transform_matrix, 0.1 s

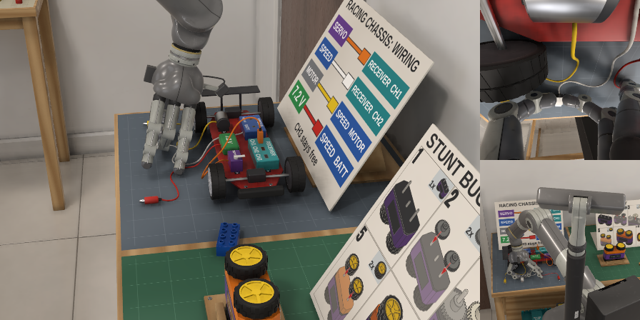R 616 75 809, -30 2 -95, -35 -93 9, 9, tips 0 -18 158, 30 112 167, 0 14 160, -30 108 170. Camera 191 -1081 1456, 40 77 -49, 89 -46 0
matrix: 0.888 -0.345 -0.305 0.616 -0.356 -0.934 0.020 0.075 -0.292 0.091 -0.952 0.809; gripper: 0.009; thumb: 0.000 -0.018 0.158; index: 0.030 0.112 0.167; middle: 0.000 0.014 0.160; ring: -0.030 0.108 0.170

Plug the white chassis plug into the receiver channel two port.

matrix: 0.892 -0.337 -0.301 0.617 -0.348 -0.937 0.019 0.075 -0.288 0.088 -0.953 0.815; gripper: 0.000; thumb: 0.000 -0.012 0.155; index: 0.030 0.109 0.169; middle: 0.000 0.004 0.155; ring: -0.030 0.102 0.173
